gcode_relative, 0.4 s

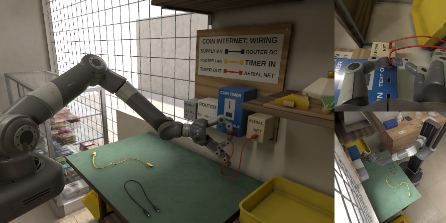R 711 -401 1034, 38 -93 -1, 0 1 -100, 3, tips 0 -15 157, 30 119 162, 0 12 160, -30 121 160. Camera -170 -693 1384, 79 55 -27, 58 -82 0

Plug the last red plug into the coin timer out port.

G91 G1 X8.2 Y-4.0 Z0.1
M100 (thumb) 0.0 0.2 1.0
M100 (index) 0.0 -0.8 1.1
M100 (middle) 0.0 -0.5 -0.1
M100 (ring) 0.0 3.1 -3.2
